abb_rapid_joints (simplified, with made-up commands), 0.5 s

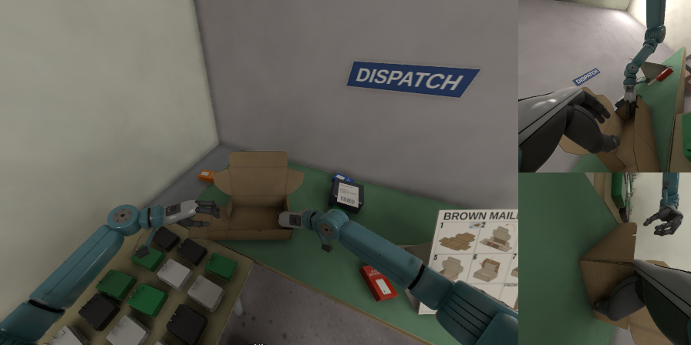R joints 46 26 -64 83 55 -28 -69, 560 -41 24, 70 8 -71, -12 99 0, 3, tips 15 33 124, 20 51 125, 5 52 125. L joints 5 39 -4 102 110 -54 -76, 447 208 123, 32 -57 -76, -34 68 -65, 35, tips 15 -21 125, 21 -71 126, 4 -72 126. Torso joints 318. Base. Camera 148 11 602, 75 10 -66, 13 -99 0
T_ROB_R: MoveAbsJ [45.9,26.2,-64.2,82.7,54.9,-28.0,-69.2], v10, fine, tool0;
T_ROB_R: g_MoveTo 3.5;
T_ROB_R: Set_thumb [15.2,33.3,123.9];
T_ROB_R: Set_index [20.2,51.3,125.5];
T_ROB_R: Set_middle [4.6,52.3,124.6];
T_ROB_L: MoveAbsJ [5.1,39.0,-3.8,101.9,109.6,-54.0,-75.5], v10, fine, tool0;
T_ROB_L: g_MoveTo 35.5;
T_ROB_L: Set_thumb [15.1,-21.2,124.5];
T_ROB_L: Set_index [21.2,-71.4,125.8];
T_ROB_L: Set_middle [4.2,-71.9,125.6];
Set_torso [317.8];
Set_base [0.0,0.0,0.0];

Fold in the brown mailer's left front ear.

T_ROB_R: MoveAbsJ [40.2,28.7,-59.6,89.1,44.0,-29.9,-60.6], v60, fine, tool0;
T_ROB_R: g_MoveTo 0.0;
T_ROB_R: Set_thumb [19.3,63.8,110.3];
T_ROB_R: Set_index [19.4,30.4,115.2];
T_ROB_R: Set_middle [4.9,43.6,120.3];
T_ROB_L: MoveAbsJ [4.9,38.2,-5.2,101.7,110.1,-56.5,-78.4], v50, fine, tool0;
T_ROB_L: g_MoveTo 35.8;
T_ROB_L: Set_thumb [15.4,-21.4,124.5];
